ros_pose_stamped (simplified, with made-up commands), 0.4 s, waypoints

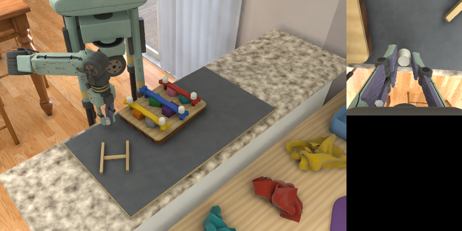R 513 -69 62, 0 0 -100, 51 -86 0, 22. Base. Camera 1500 -88 954, -71 20 -68, 28 96 0
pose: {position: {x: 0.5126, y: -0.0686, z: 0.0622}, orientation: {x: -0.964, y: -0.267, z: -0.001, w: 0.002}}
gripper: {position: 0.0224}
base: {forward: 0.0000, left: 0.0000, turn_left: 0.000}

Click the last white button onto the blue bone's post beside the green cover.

pose: {position: {x: 0.4809, y: -0.0146, z: 0.1335}, orientation: {x: -0.963, y: -0.270, z: 0.001, w: 0.001}}
gripper: {position: 0.0004}
base: {forward: -0.0006, left: 0.0002, turn_left: 0.000}
